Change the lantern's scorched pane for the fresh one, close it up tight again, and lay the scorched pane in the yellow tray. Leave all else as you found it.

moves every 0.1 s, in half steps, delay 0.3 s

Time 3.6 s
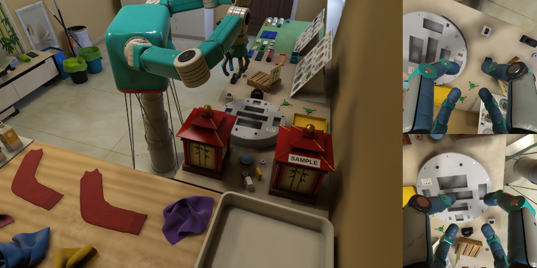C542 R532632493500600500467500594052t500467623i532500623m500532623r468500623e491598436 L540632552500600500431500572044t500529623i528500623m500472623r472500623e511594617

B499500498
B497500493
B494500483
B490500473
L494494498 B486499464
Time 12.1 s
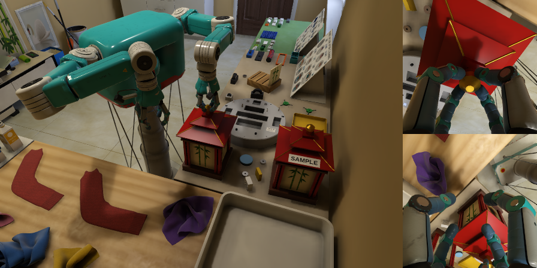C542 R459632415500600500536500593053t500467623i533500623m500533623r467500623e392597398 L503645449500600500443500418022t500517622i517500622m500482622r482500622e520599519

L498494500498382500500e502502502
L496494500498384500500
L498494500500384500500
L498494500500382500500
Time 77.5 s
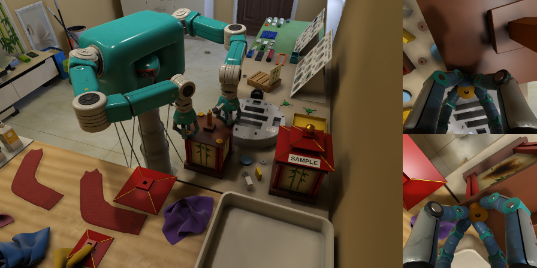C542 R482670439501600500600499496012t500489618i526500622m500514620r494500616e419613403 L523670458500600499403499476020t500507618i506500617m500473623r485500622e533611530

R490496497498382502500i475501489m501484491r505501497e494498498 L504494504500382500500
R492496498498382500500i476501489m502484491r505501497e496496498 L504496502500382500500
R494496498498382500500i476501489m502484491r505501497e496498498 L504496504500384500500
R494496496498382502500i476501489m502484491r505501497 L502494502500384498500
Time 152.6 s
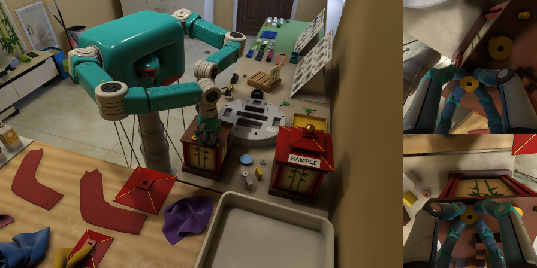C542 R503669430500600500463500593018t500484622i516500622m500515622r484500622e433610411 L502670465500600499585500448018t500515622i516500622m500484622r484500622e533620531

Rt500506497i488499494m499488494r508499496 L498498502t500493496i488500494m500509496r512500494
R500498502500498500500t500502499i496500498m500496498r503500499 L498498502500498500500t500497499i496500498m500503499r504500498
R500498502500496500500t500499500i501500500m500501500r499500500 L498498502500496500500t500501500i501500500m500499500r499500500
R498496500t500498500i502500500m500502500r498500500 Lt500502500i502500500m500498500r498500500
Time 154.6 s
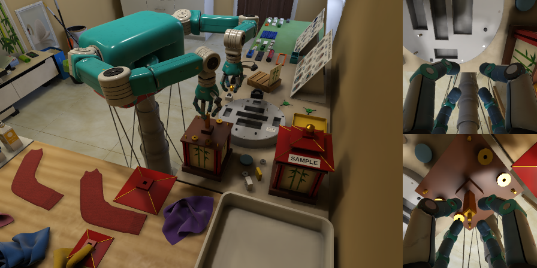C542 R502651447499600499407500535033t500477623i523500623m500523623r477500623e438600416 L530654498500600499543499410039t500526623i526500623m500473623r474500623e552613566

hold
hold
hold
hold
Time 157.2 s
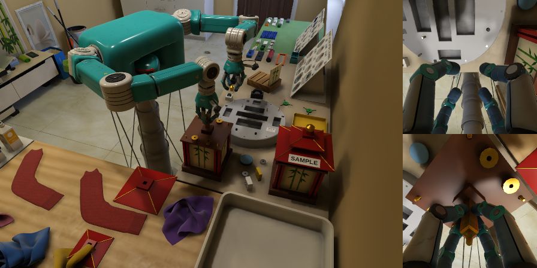C542 R502658447500600500407500536008t500488623i511500623m500509623r490500623e438604415 L531654499500600499541500409039t500526623i526500623m500473623r474500623e552613568

R498470502t500522485i469500476m500471477r529500477
R498474500t500524483i466500472m500469473r532501474
Rt500526480i464501468m500466469r534501470
Rt500526481
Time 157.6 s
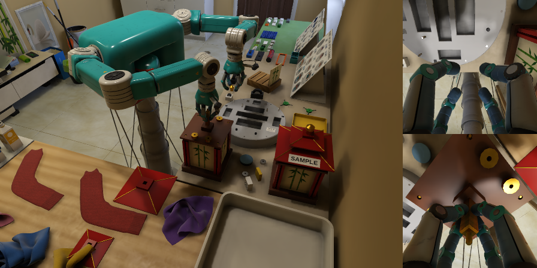C542 R502654448500600500407500536008t500488623i511500623m500509623r490500623e438602415 L531654499500600499541500409039t500526623i526500623m500473623r474500623e552613568

Rm500467470
Rr534501471
hold
hold
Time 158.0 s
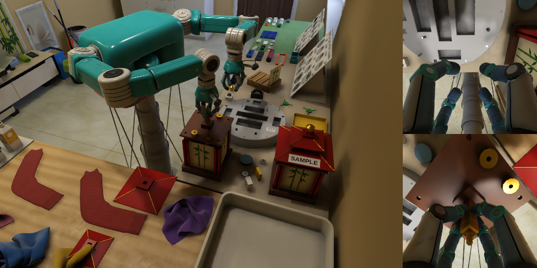C542 R502652447500600500407500536007t500488623i511500623m500509623r490500623e438601415 L531654499500600499541500409039t500526623i526500623m500473623r474500623e552613568

R496480496 L490500491t500499500i497500499m500501500r502500500
R491468483 L477502479t500494498i490500496m500509497r509500497
R478476453500500500500 L456504458t500499500i497500500m500502500r503500500
R466490422 L439508439t500493498i490500497m500510497r510500497
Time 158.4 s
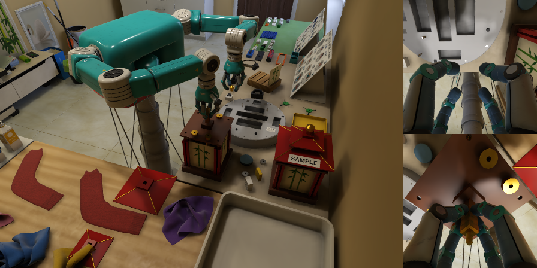C542 R502651447500600500407500536007t500488623i511500623m500509623r490500623e438601415 L531654499500600499541500409039t500526623i526500623m500473623r474500623e552613568

R461498404e440498461 L426512422t500500501i500500501m500500501r501500501
R461498402 L420512416t500502502i504500502m500497502r496500502
R461498402t500526480i464501468m499467470r533501471 L418512418t500504502
R459498402i464501468r533501471 L416512417r495500501
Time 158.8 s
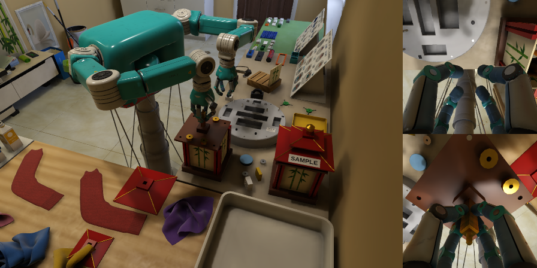C542 R497648435500600500407500535007t500488623i511500623m500509623r490500623e432600411 L521656488500600500541500409028t500521621i519500621m500480621r481500621e550614557

R461498404i464501468r533501471 L416512415
R463498410i464501468r533501471 L418512416
R472498432i464501468r533501471 L426514424i501500500
R480496457i464501468r533501471 L435516434
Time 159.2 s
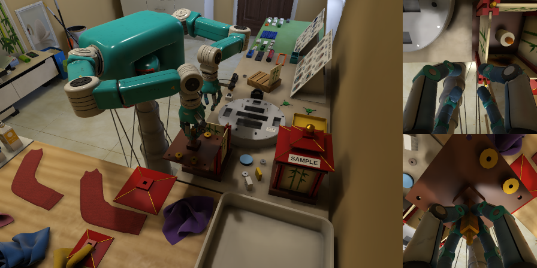C542 R489649413500600500407500535007t500489622i511500623m500509623r490500622e419601404 L503659470500600500541500409035t500524623i524500623m500476623r476500623e538615536

R491494481i464501468r533502471 L458520460
Ri464502469m499467471r533502472 L481524485
R500496502i464502469m499467471r533502472 L496514498
Ri464502468r533502471
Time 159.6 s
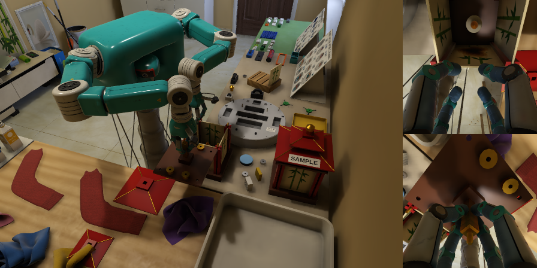C542 R483649400500600500406500535007t500489622i511500623m500509623r490500622e412602401 L488663454500600500541500409036t500524623i524500623m500476623r475500623e522615520

Ri464502468m499467470r533502471
Ri464502468m499467471r533502472 L498498502
Ri464502469m499467471r533502472
Ri464502469m499467471r533502472 L500508502
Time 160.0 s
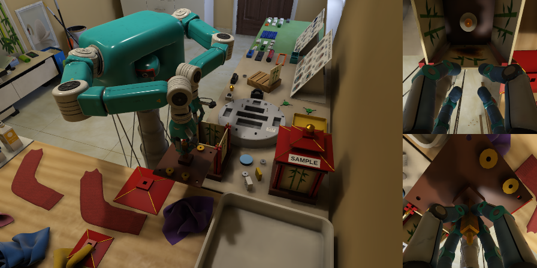C542 R483650400500600500406500535007t500489622i511500623m500509623r490500622e411602401 L487666453500600500541500409036t500524623i525500623m500476623r475500623e519616518

Ri464502468m499467471r533502472 L500522504
Ri464502468m499467471r533502472 L500538504
Ri464502468m499467471r533502472 L498548502
Ri464502468m499467471r533502472 L498540502
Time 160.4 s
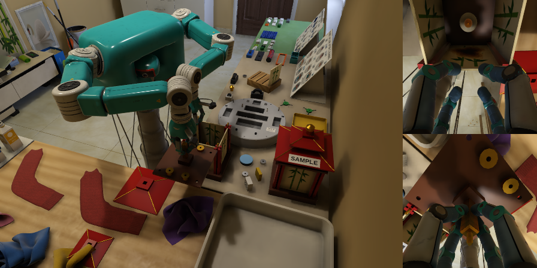C542 R483650400500600500406500535007t500489622i511500623m500509623r490500622e411602401 L487668453500600500541500409036t500524623i525500623m500476623r475500623e519617518

Ri464502468m499467471r533502472 L500528502500500498500
Ri464502468m499467471r533502472 L500514502
Ri464502468m499467471r533502472
Ri464502468m499467471r533502472
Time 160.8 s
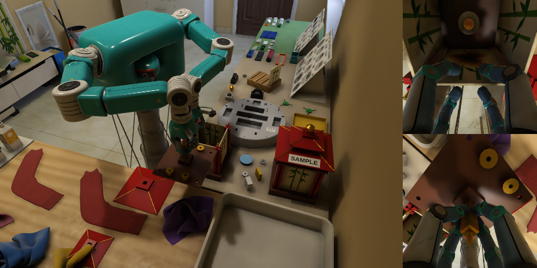C542 R483650400500600500406500535007t500489622i511500623m500509623r490500622e411602401 L487677453500600500541500409036t500524623i525500623m500476623r475500623e519622519

Ri464502468m499467471r533502472
Ri464502468m499467471r533503472 L498496502t500495500i495500500m500505500r504500500
Ri464502469m499467471r533503473 Lt500494500i494500500r505500500
Ri464502469m499467471r533503473 Lm500506500
Ri464502468m499467470r533503472 Lt500494500i494500500m500506500r505500500
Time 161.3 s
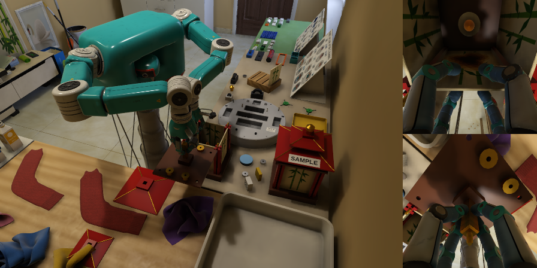C542 R483650400500600500406500535007t500489622i511500623m500509623r490500622e411602401 L487679453500600500541500409036t500524623i525500623m500476623r475500623e519623519

Ri464503468m499467470r533503472 Lt500494500i494500500m500506500r505500500
Rt500526479i464503468m499467470r533503472 Lt500494500i494500500m500506500r505500500
Ri464503469m499467471r533503473 Lt500494500i494500500m500506500r505500500
Ri464503469m499467471r533503473 Lt500494500i494500500m500506500r505500500
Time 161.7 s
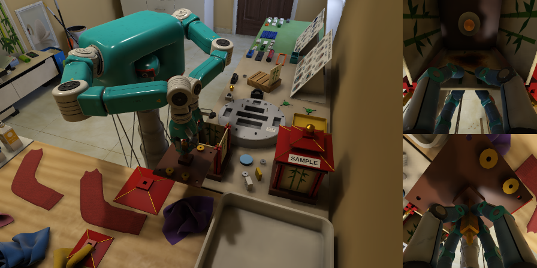C542 R483650400500600500406500535007t500489622i511500623m500509623r490500622e411602401 L487679453500600500541500409022t500517623i518500624m500482624r481500623e519623519

Ri464503469m499467471r533503473 Lt500494500i494500500m500506500r505500500
Ri464503469m499467471r533503473 Lt500494499i493500499m500507499r505500499
Ri464503468m499467470r533503472 L498494502t500500499i493500499m500502499r506500500
Ri464503468m499467470r533503472 L498480502t500495498i494500497m500508496r505500498
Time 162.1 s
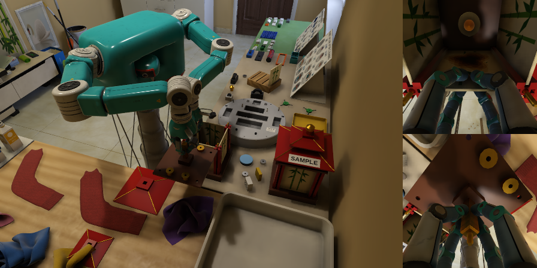C542 R483650400500600500406500535007t500489622i511500623m500509623r490500622e411602401 L487679453500600500541500409009t500510624i512500624m500488624r486500623e519623519

Ri464503468m499467470r533503472 L498462502t500488493i485500490m500518489r515500491
Ri464503468m499467470r533503472 L498438502t500481489i477500483m500526483r522500484
Ri464503468m499467470r533503472 L498416502t500481487i475500481m500527480r524500482
Ri464503468m499467470r533503472 L498408502m500526481r523500484
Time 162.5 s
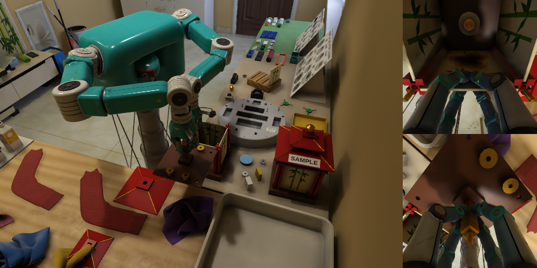C542 R483650400500600500406500535007t500489622i511500623m500509623r490500622e411602401 L487676453500600500541500409006t500509624i509500624m500489624r489500624e519622518

Ri464503468m499466470r533503472 L498408502t500482488e496458496
Ri464503468m499466470r533503472e502490502 L498408502
Ri464503468m499466470r533503472 L498408502
Ri464503468m499466470r533503472 L500408504e492428502
